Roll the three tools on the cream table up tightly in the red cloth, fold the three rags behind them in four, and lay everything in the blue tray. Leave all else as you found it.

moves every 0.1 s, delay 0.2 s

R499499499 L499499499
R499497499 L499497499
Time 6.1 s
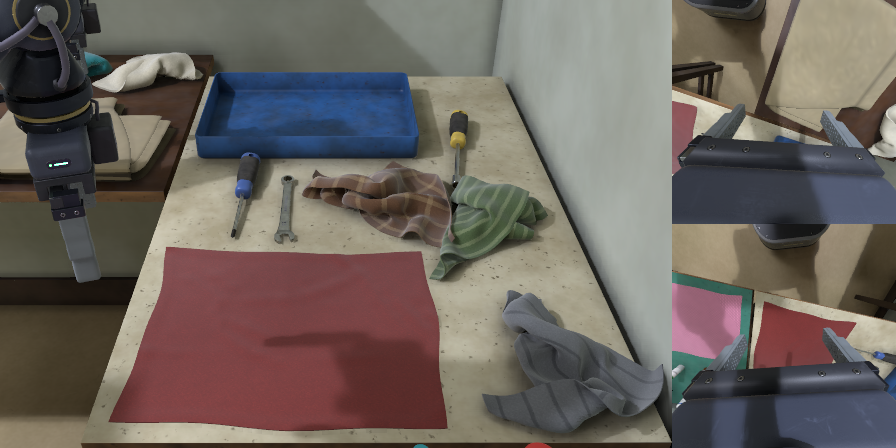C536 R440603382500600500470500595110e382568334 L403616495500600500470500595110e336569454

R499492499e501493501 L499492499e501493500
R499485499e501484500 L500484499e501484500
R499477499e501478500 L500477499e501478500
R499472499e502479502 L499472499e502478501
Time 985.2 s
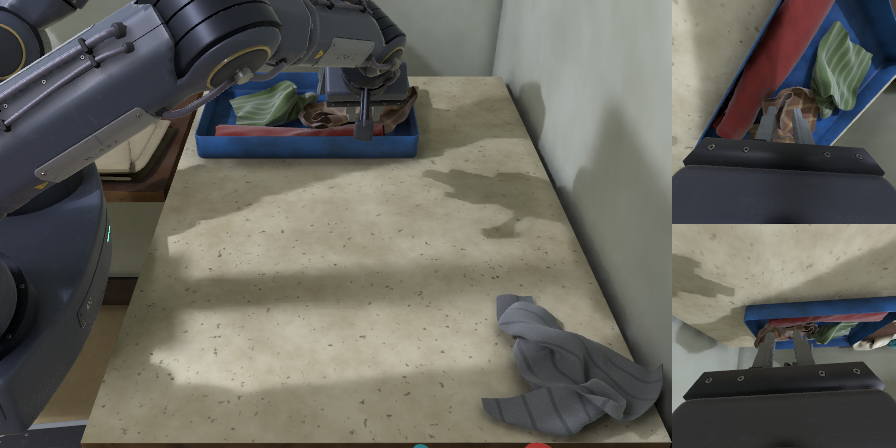C536 R511623487501577564400502499025e474550385 L497634523483596524449471581024e443533501

L499500499501500500492
L499501500
L499503500
L498504501
L498505500
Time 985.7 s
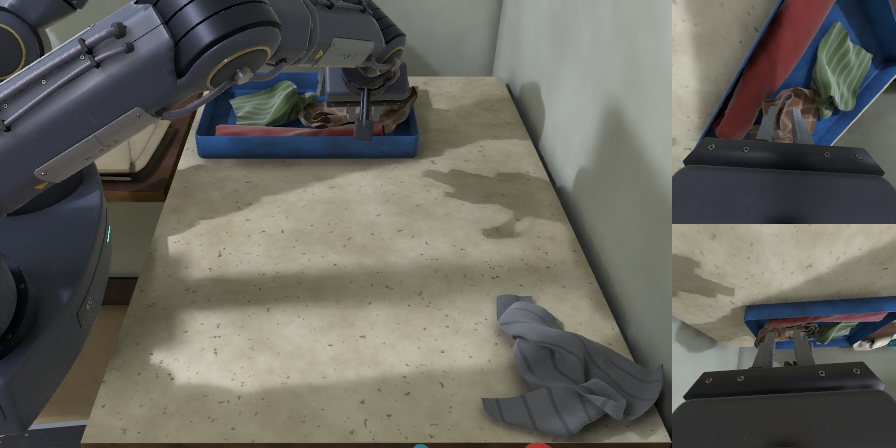C536 R511623487501577564400502499025e474550385 L497635523483595525449470581016e443533501

L497505501
L497506501
L497506501
L498507501
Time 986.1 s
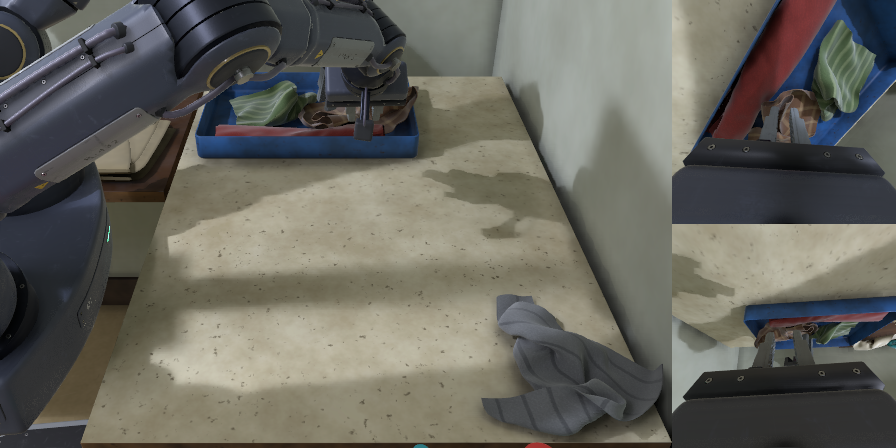C536 R511623487501577564400502499025e474550385 L496638524483595525449470581016e444534502

L498507501
L497507501
L497507501
L498507501
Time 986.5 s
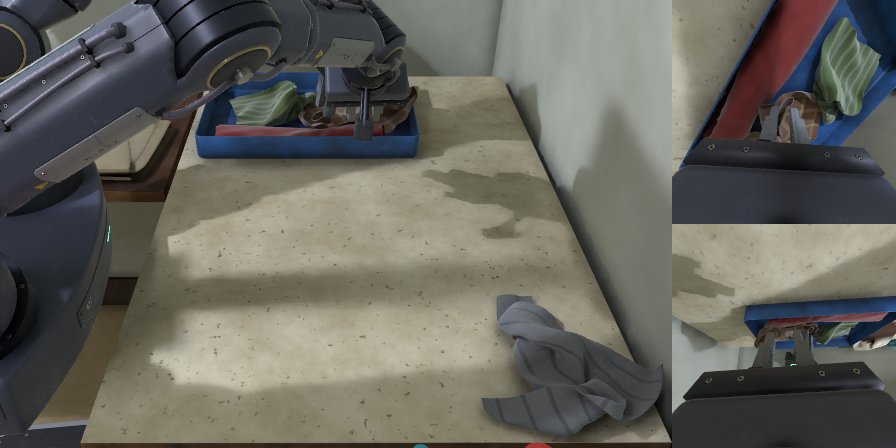C536 R511623487501577564400502499025e474550385 L496641525483595525449470581016e445535502

L498506501
L499503500
L499501499
L499500499
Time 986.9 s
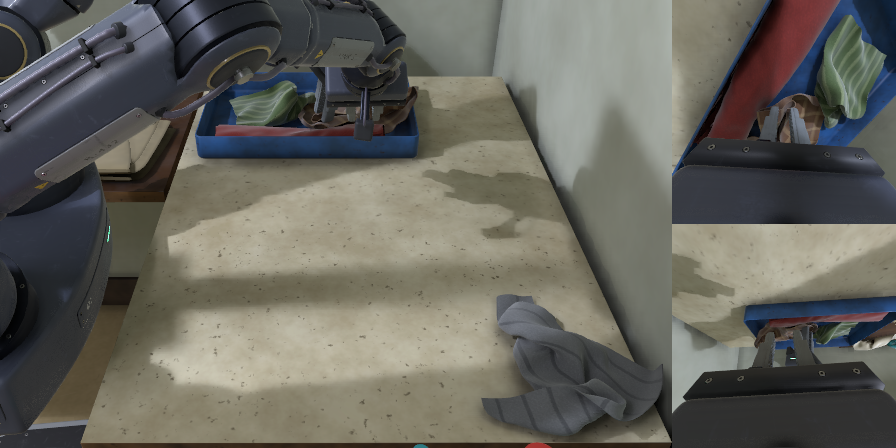C536 R511623487501577564400502499025e474550385 L495644526483595525449470581016e446537503

hold
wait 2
L500499499501500500500
L500499499502500501500
L499498499504500502500
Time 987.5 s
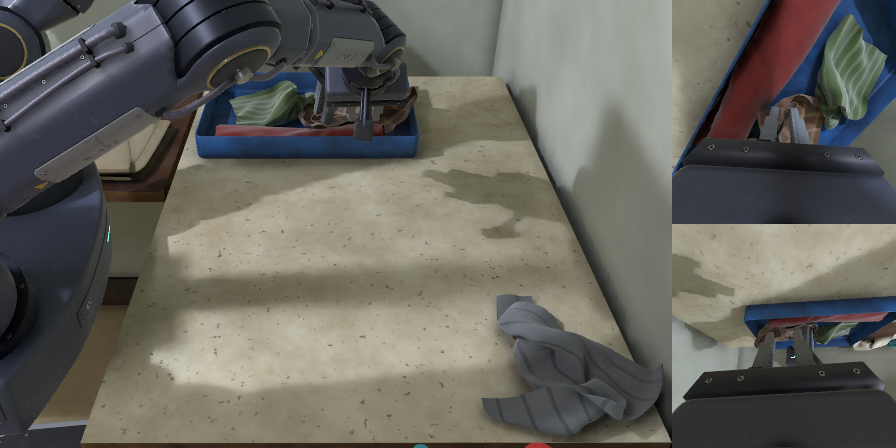C536 R511623487501577564400502499025e474550385 L495644526483595525449470581016e446537503

L499497499506500503500
L499498499508500505500
L499498499508500505500
L499498499508500505500
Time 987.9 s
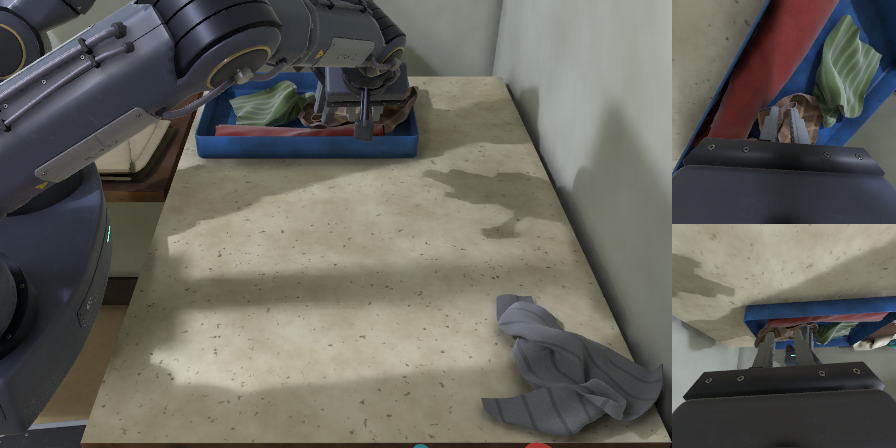C536 R511623487501577564400502499025e474550385 L495644526480593531450463579016e449537499

L499499499507500505500
L499500500506500504500
L497501501504500503500
L498501501
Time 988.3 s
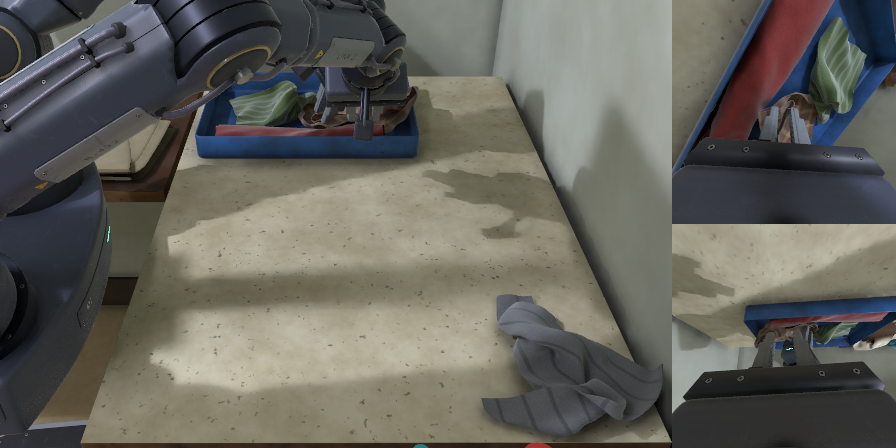C536 R511623487501577564400502499025e474550385 L495644526473588540453452574016e453540495

L498501501502500501500
L498501501
hold
hold
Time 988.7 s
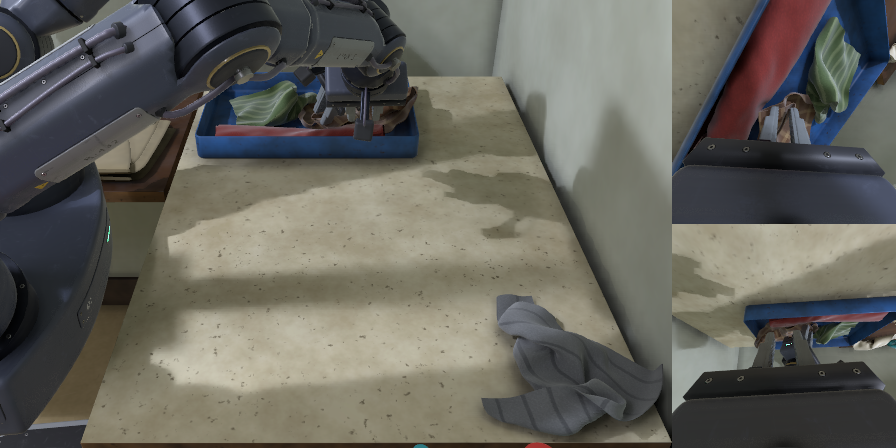C536 R511623487501577564400502499025e474550385 L494644526471585543454448572016e454541494

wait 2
L499498499499500499500
L500496499497500498500
L500494499495500497500
L500494498494500496500
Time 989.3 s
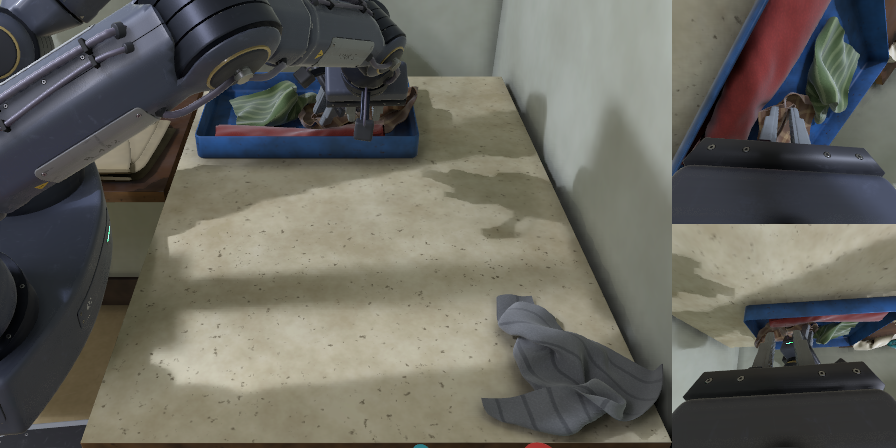C536 R511623487501576564400502499025e474550385 L494644526472586542454449573016e453540495

L499494498493500495500e487494513
L499493498493500495500
L500492498493500495500
L500493497493500495500
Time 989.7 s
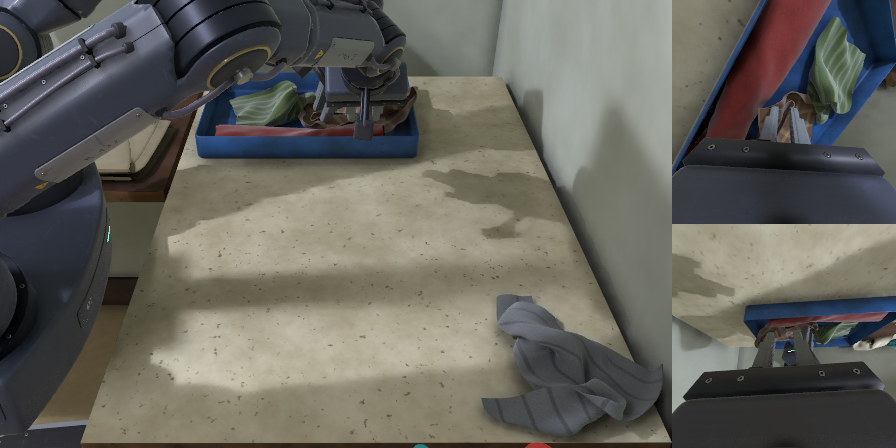C536 R511623487501577564400502499025e474550385 L495642526477591534451459577016e448537500

L500494498494500496500
L500495499496500497500
hold
L499498499499500499500
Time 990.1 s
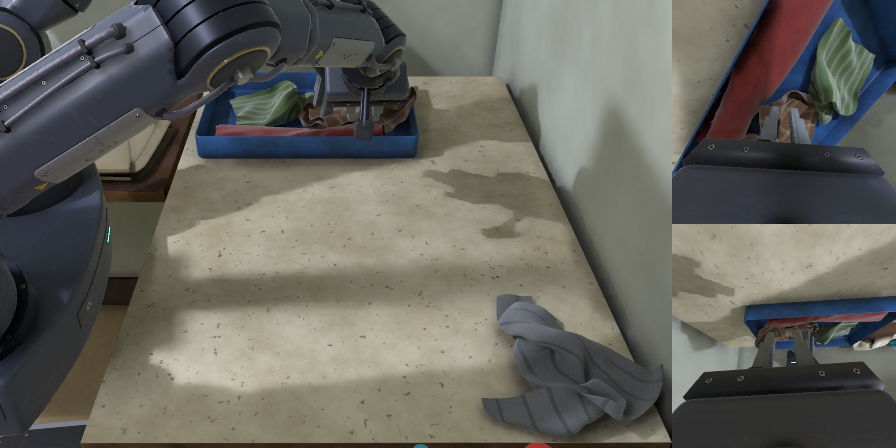C536 R511623487501576564400502499025e474550385 L495640526482595526449469580016e444535503

hold
hold
hold
L500497499499501500524
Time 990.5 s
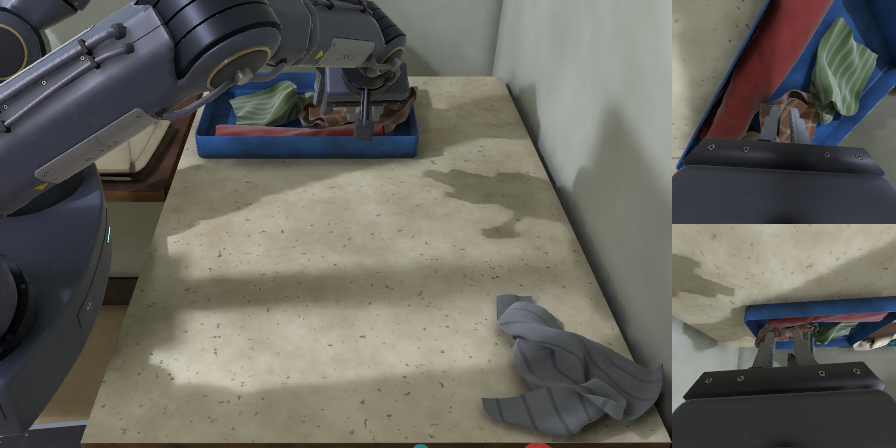C536 R511623487501577564400502499025e474550385 L495639526484596525449470581016e443534503

L501494500498501499500
L502490501497502498500
L504486501495503498500
L507483502494504497500
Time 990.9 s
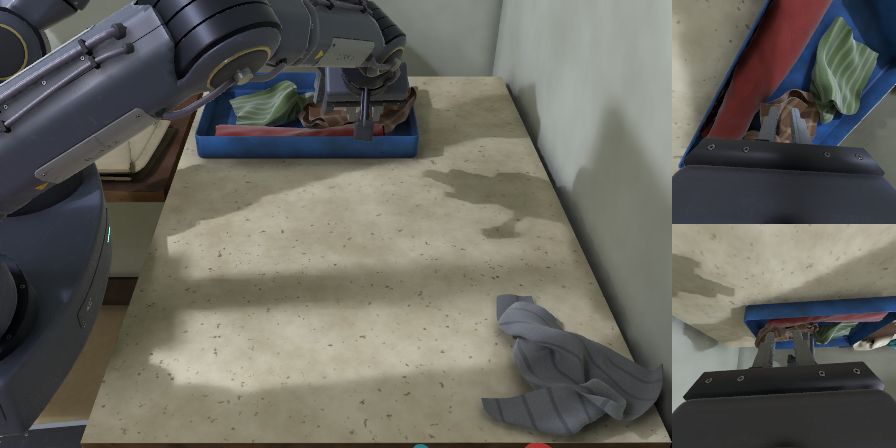C536 R511623487501577564400502499025e474550385 L495638526485596523450472582033e442534504

L510481504493504496500
L513483507493505496500
L516486509493505496500
L519488510493505496500
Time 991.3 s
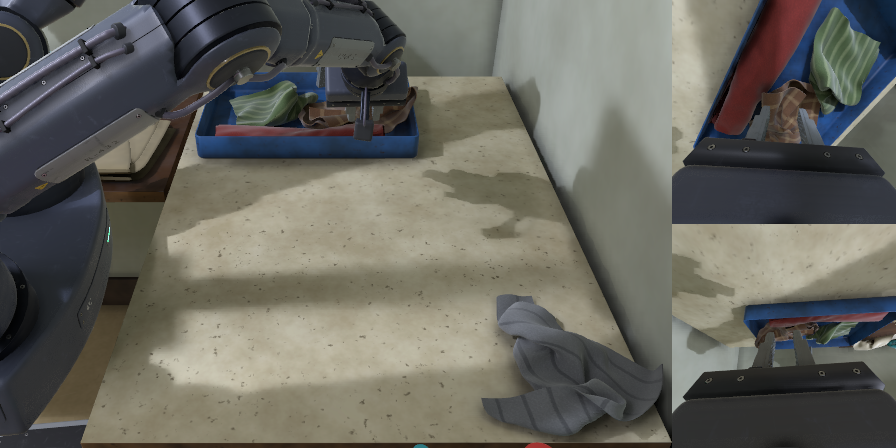C536 R511623487501576564400502499025e474550385 L499632527490598515453482587040e438533507

L520489510493504496500
L519490509493504496500
L516491509494504496500
L511493506496503497500
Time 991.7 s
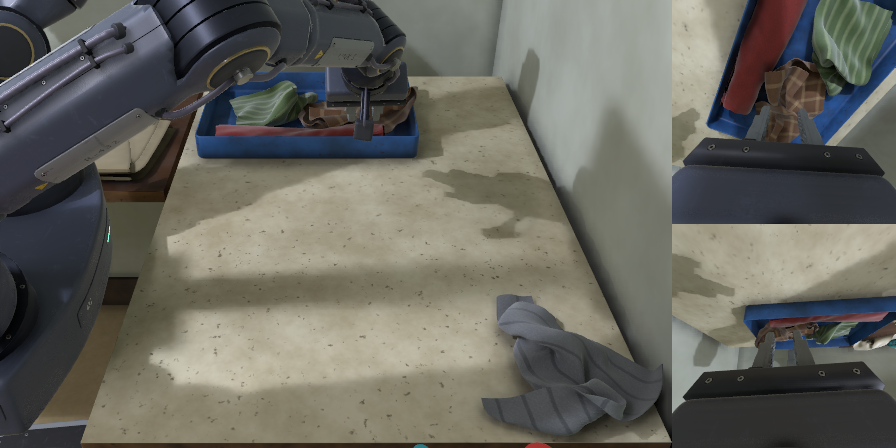C536 R511623487501577564400502499025e474550385 L507627532496600505459493591040e439537511

L507495503498501498500
hold
hold
hold
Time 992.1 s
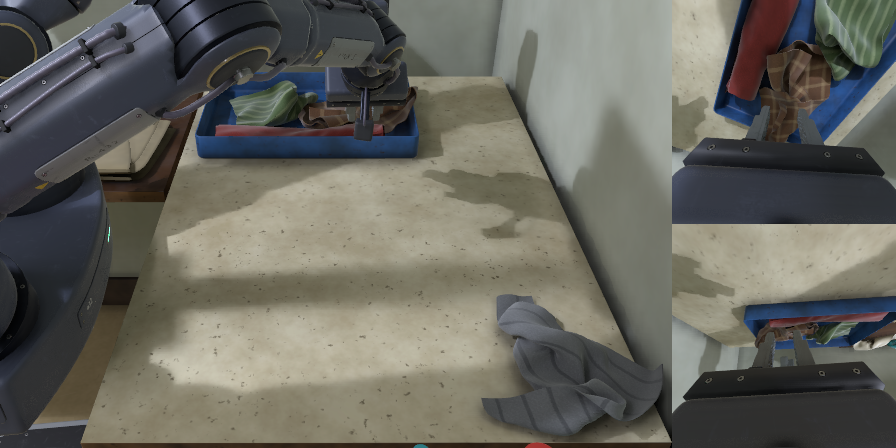C536 R511623487501577564400502499025e474550385 L512625534499600500462500592040e441540513

hold
L500499499500499500493
R499499498 L500500498500496500500
R499499497 L500502497500492499500
R499499495 L500502496500488499494
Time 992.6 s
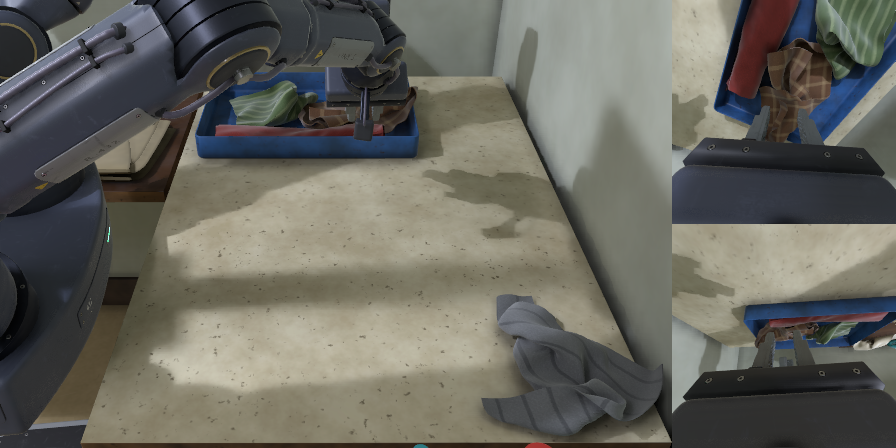C536 R511623487501577564400502499025e474550385 L512625534499600500460500592033e441540513

R499499494 L500503495500485499500
R499499494 L500504494500483499500
R499499494 L500504495500482499500
R499499494 L500503495499482499500
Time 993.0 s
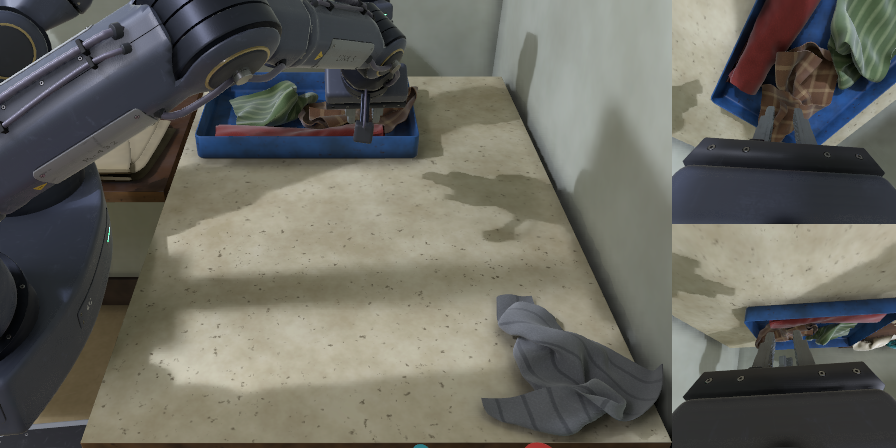C536 R511623485501576564400502499025e474549384 L512627533501600500442501582027e441539512

R499499494 L500504495499482498500
R499499494 L501504495500482498500
R499499494 L501503494500483499500
R500499494 L500504494500482499500
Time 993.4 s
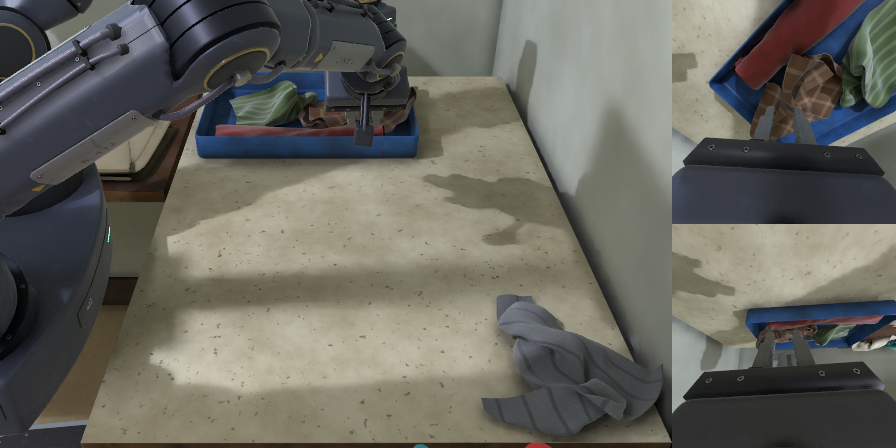C536 R511623483501576564400502499025e475549382 L513629531503600499423503564027e442539510

R499499494 L500505495499482499500
R499499494500499501500 L500504495499482499500
R499499494 L500504495500482499500
R500499495500500500500 L500505494500482499500
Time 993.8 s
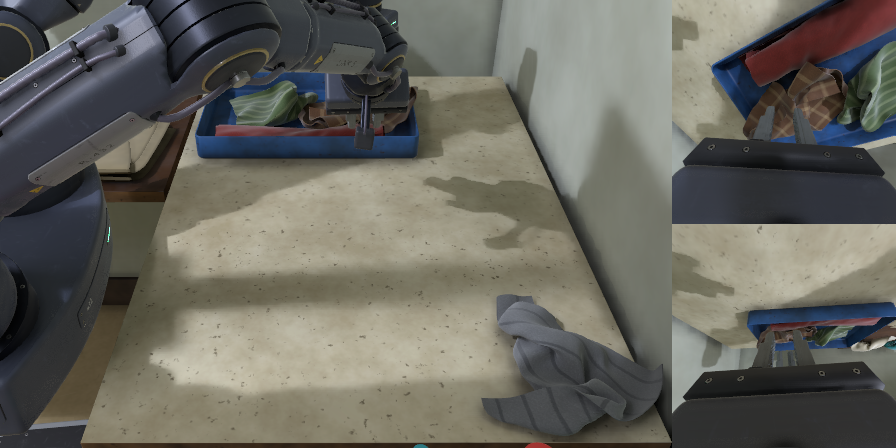C536 R511623481500577564400502498025e475548380 L513631529504600499410504543027e443538509

R499499496 L500506494500482498500e502500499
R499499497 L499507493500482498500
L498508494500481498500
L499508493499481498500
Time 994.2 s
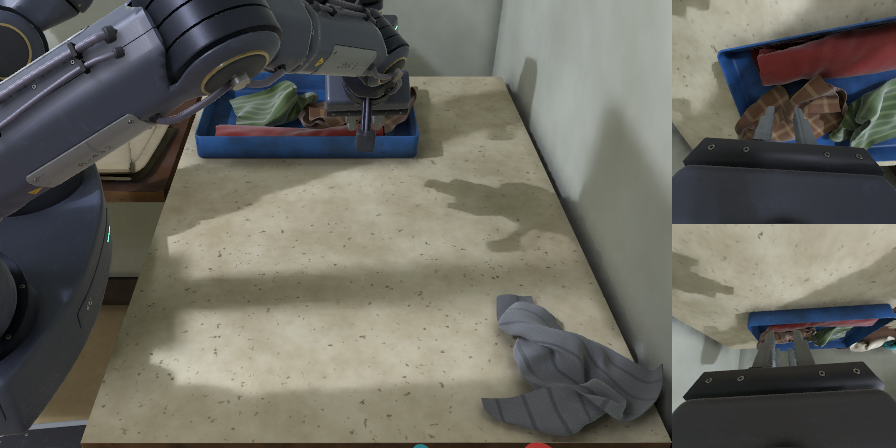C536 R511623480500577564400502498025e475548379 L513634527506600500402506518027e443537507

L499508493499481498500
L498508493500481498500
L499509493500483498500
L499509494500485498500
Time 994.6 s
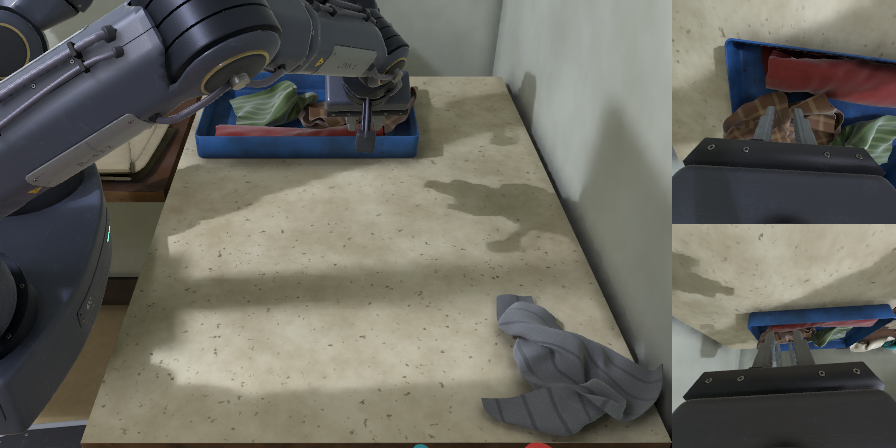C536 R511623480500577564400502498025e475548379 L513638525509600502401509490027e444537505

L500510496500490499500
L499510498500494499500
L500511499500497499500
L500511499
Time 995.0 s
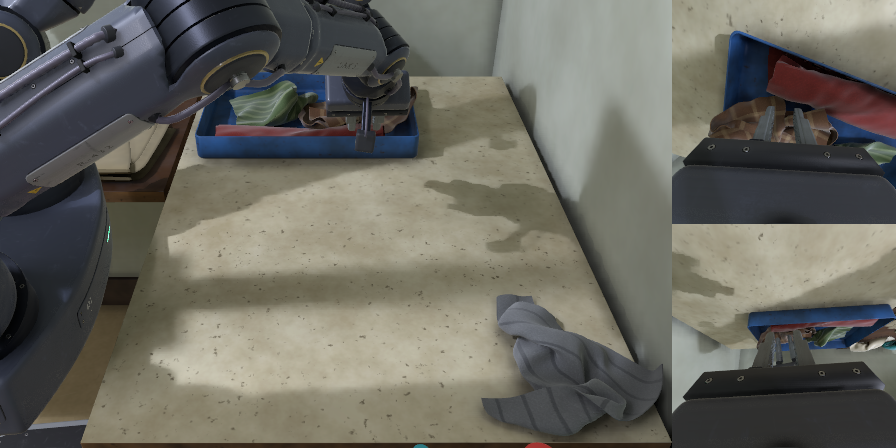C536 R511623480500577564400502498025e475548379 L513642523510599503404510475027e446537503

L500512499
L501511499
L501511500
L500509500
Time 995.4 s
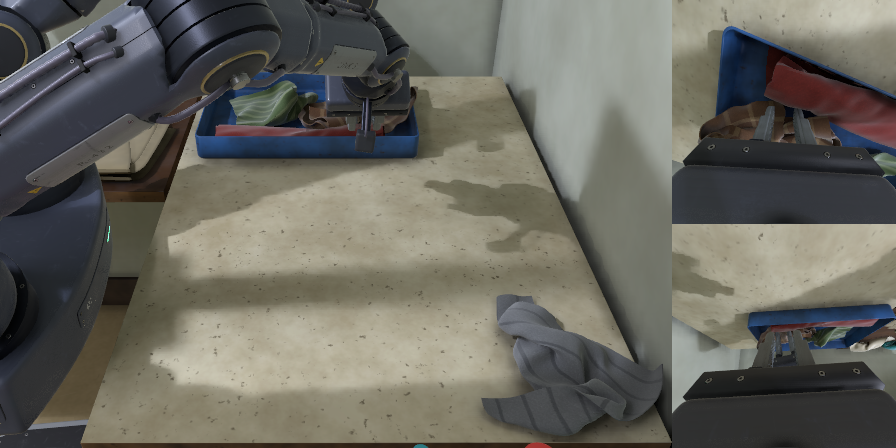C536 R511623480500577564400502498025e475548379 L514647523510599503404511473027e448540503

L499506499
L500503499
hold
hold
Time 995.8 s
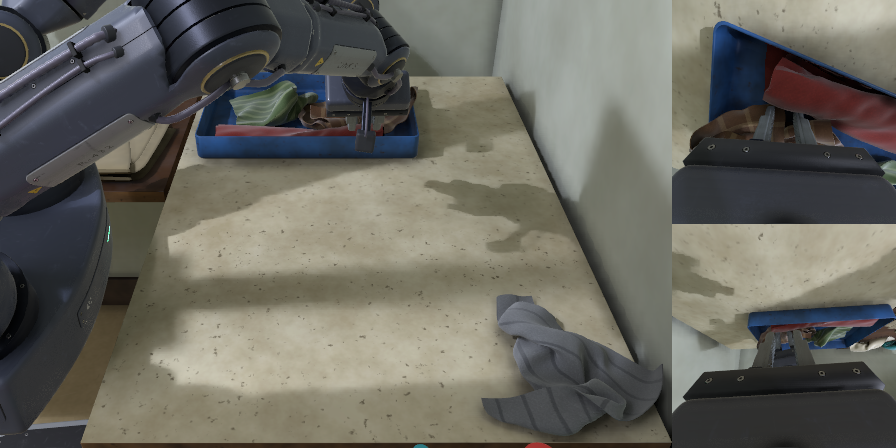C536 R511623480500577564400502498025e475548379 L514650524510599503404511473027e450542504

hold
L495500498500500500493
L493501498
L494500498
L497499499500500500504
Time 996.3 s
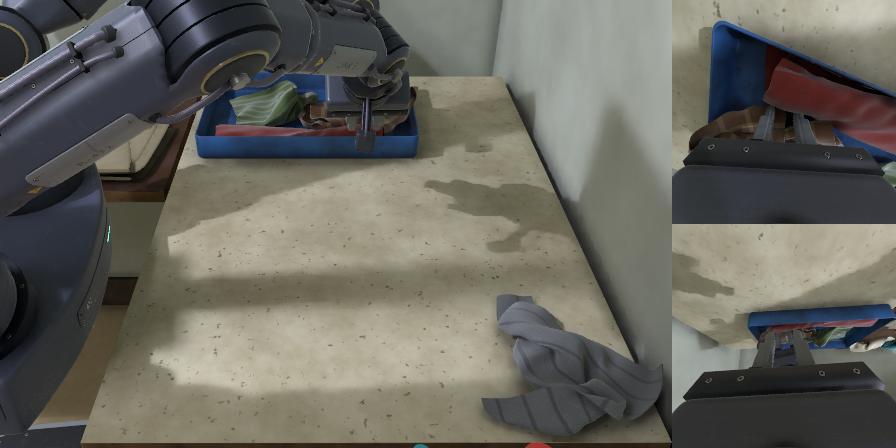C536 R511623480500577564400502498025e475548379 L513651523510599503404511474027e449542504

L498499499500500500504
L499499499500500500504
L499499499500500500504
hold
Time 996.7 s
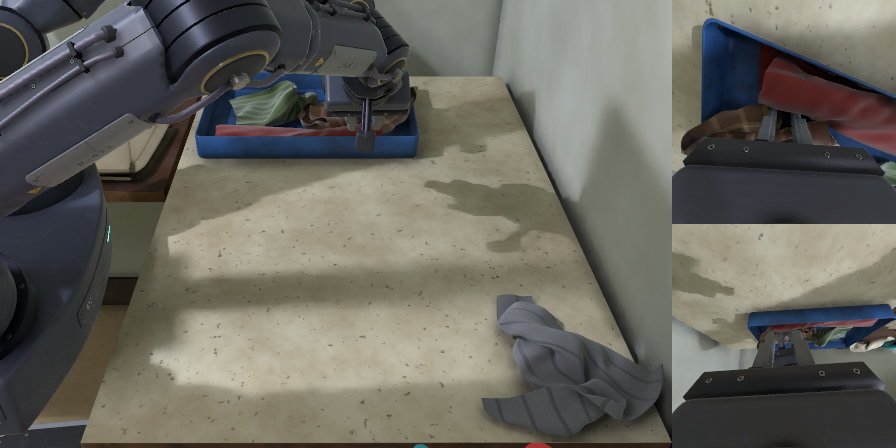C536 R511623480500577564400502498025e475548379 L512651523510599503404511474021e449541504

L499499499500500500504
L500498499500500500495
hold
L499499499
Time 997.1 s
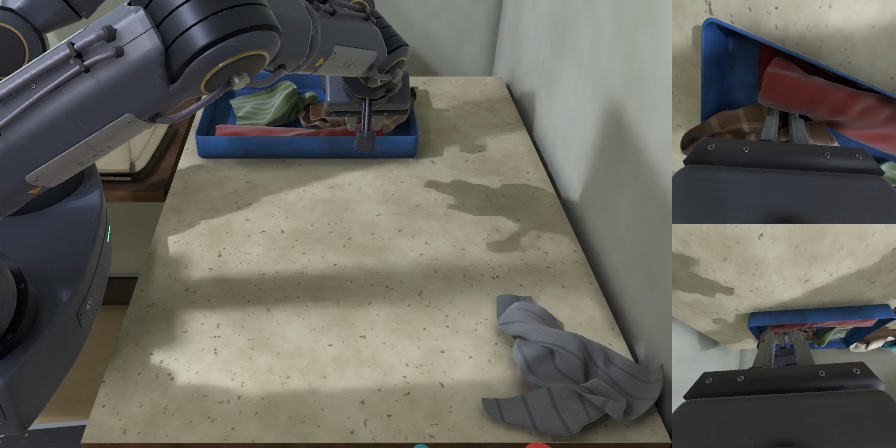C536 R511623480500577564400502498025e475548379 L512651523510599503404510474015e449541504

L499499499501500500497
L499499499
L499499499500500500500
hold
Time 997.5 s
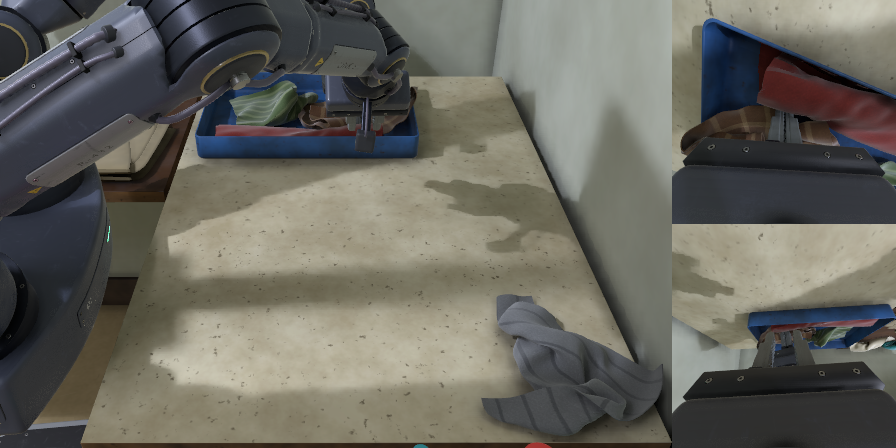C536 R511623480500577564400502498025e475548379 L512651523510599503404511474000e449541504

hold
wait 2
L500497499
L500496500
L500493501
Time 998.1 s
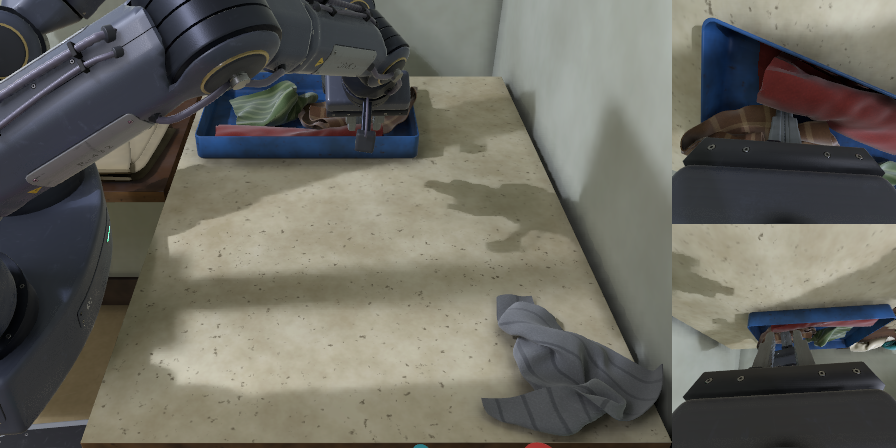C536 R511623480500577564400502498025e475548379 L512651523510599503404510474000e449541504

L499491502
L500489503
L500487503
L500487504499500500500
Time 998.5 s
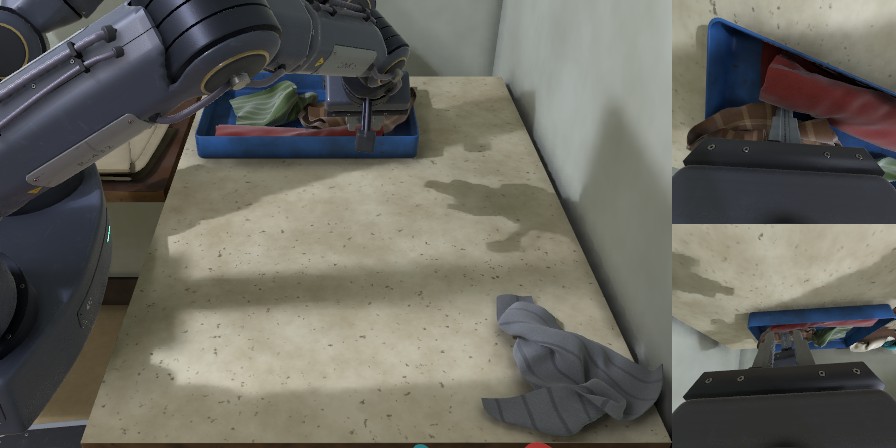C536 R511623480500577564400502498025e475548379 L512649524510599503404510474000e448540504

L500486505
L500487506499500500500
L501488505499500500500
L500492504499500500500
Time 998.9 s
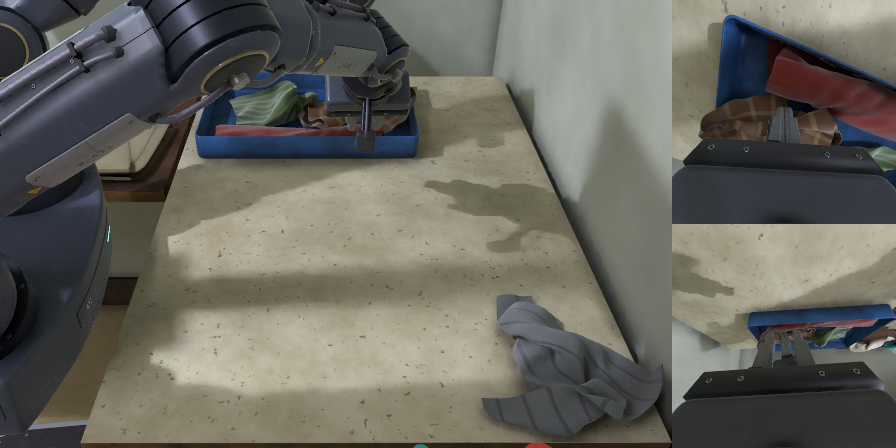C536 R511623480500577564400502498025e475548379 L513643527510599502404510473000e446539505

L500495502
L499497500
hold
hold
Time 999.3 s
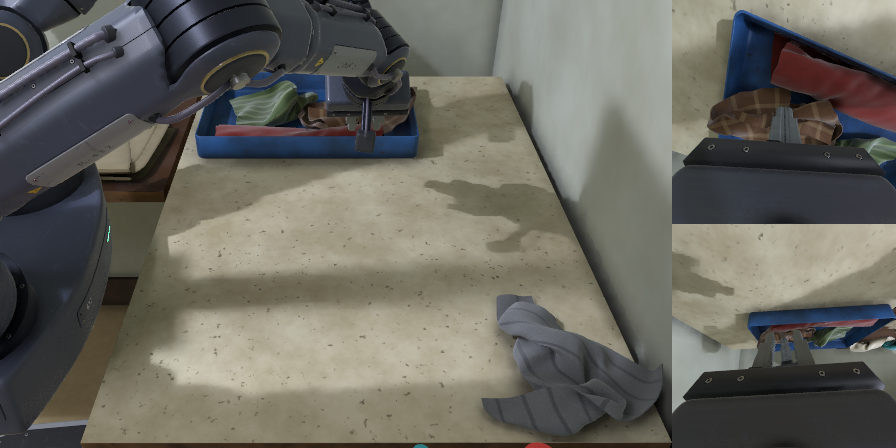C536 R511623480500577564400502498025e475548379 L513641528510599501404510473000e445538506

hold
L500500499500499500540
L500500498499499501540
L501500497499498501540
L503501496500497502540
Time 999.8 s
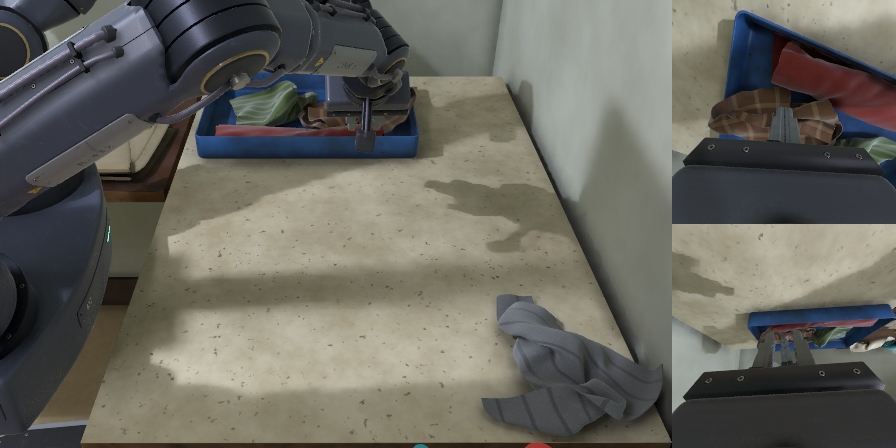C536 R511623480500577564400502498025e475548379 L513641528510600500404510473000e446539506

L504501495500496503534
L504502495500495503500
L504502495500494503500
L504502495500494503500
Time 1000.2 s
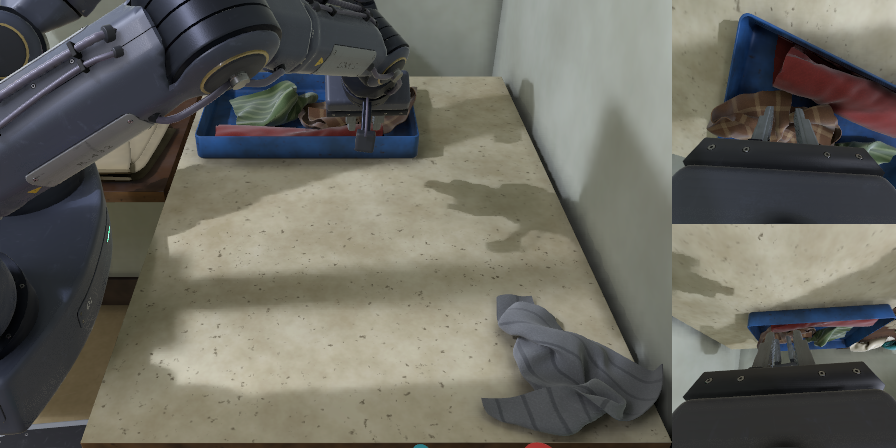C536 R511623480500577564400502498025e475548379 L515642527506600500405506468042e449541504

L504503495500495503500
L503504496500496503500
L502506496
L501508497500498501500
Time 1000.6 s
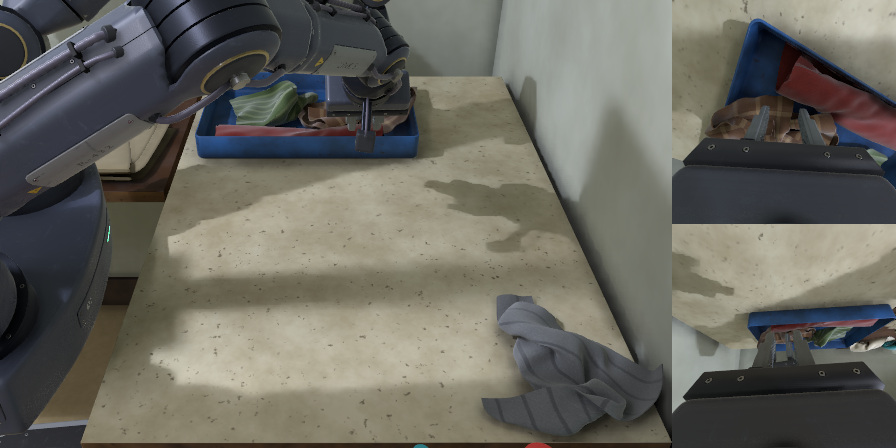C536 R511623480500577564400502498025e475548379 L516643525502600500408502461042e452544502

L500509498
L499510499
L499510499
L499509499
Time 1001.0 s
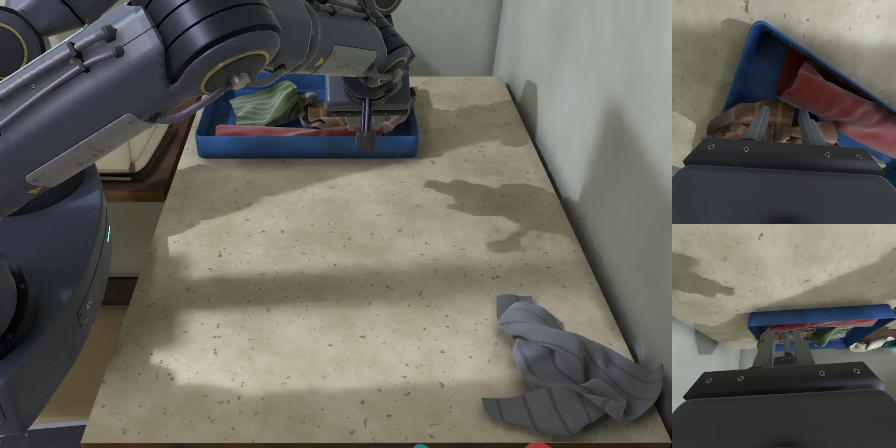C536 R511623480500577564400502498025e475548379 L517647524500600500409500459042e454547502

L500506499
L499503499
L499501499
hold
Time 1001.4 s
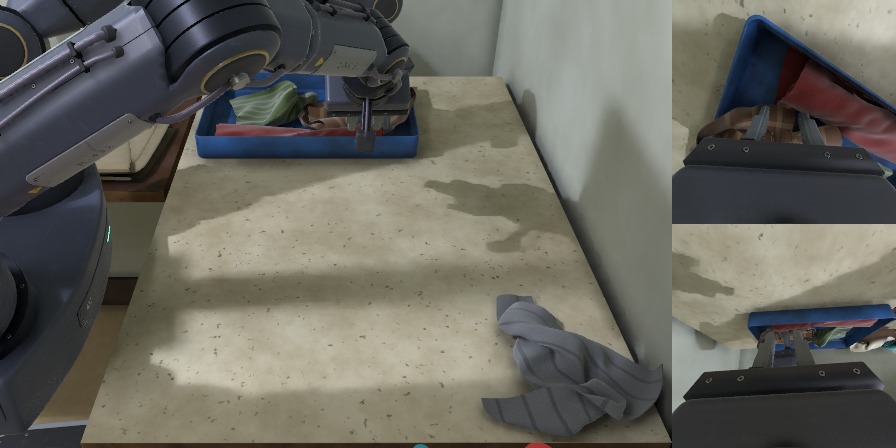C536 R511623480500577564400502498025e475548379 L517651524500600500409500459042e455548502

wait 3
L499500499
L499501499
L499502499
hold
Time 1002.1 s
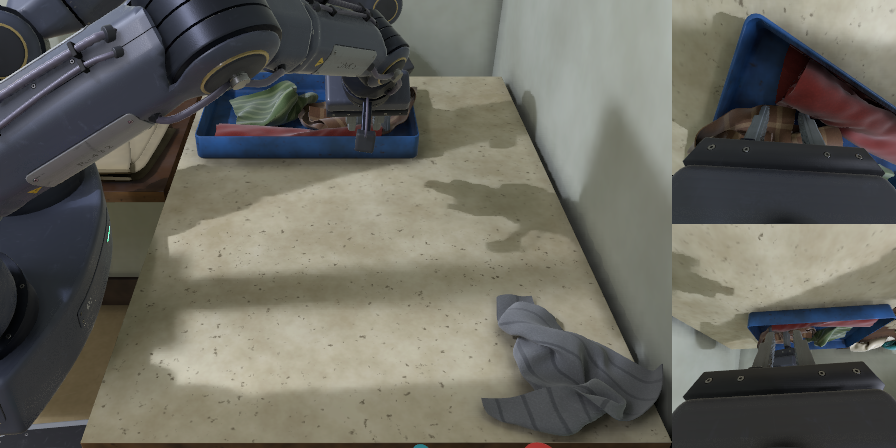C536 R511623480500577564400502498025e475548379 L517651524500600500409500459042e455548502

hold
L500501499
hold
L499501499
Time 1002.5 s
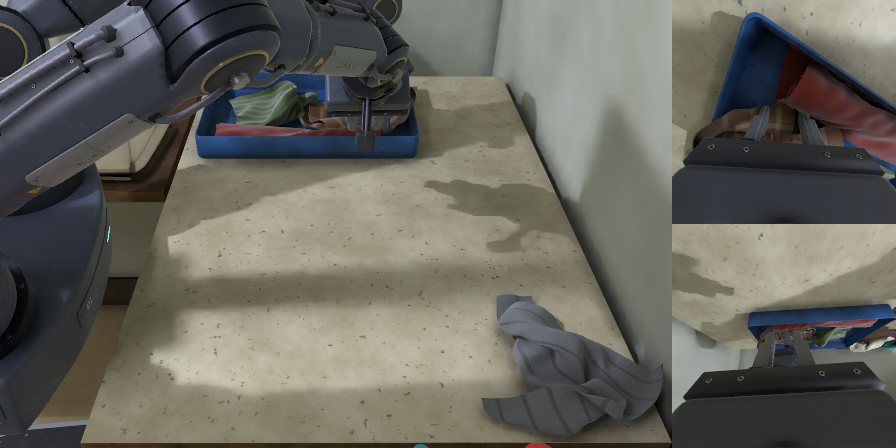C536 R511623480500577564400502498025e475548379 L517652524500600500409500459042e455549502

hold
hold
L499500499500500500500
L499500499500500500493
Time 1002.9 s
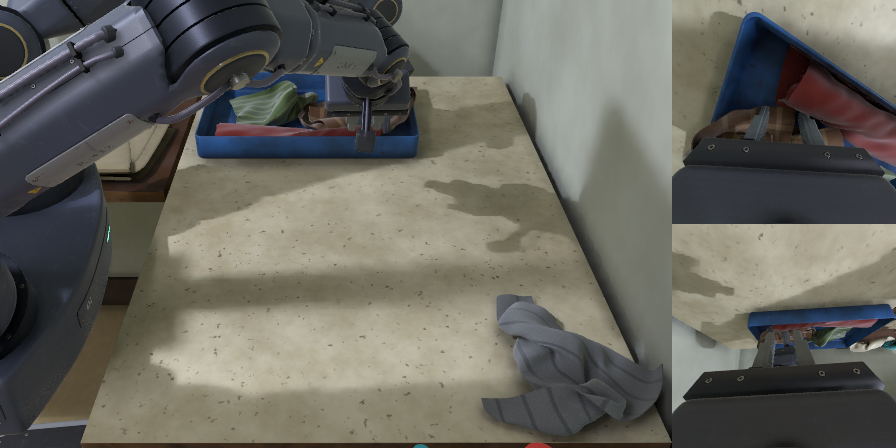C536 R511623480500577564400502498025e475548379 L517652524500600500409500459042e455549502

hold
hold
L500500499500500500493
L500500499500500500495
L500501499
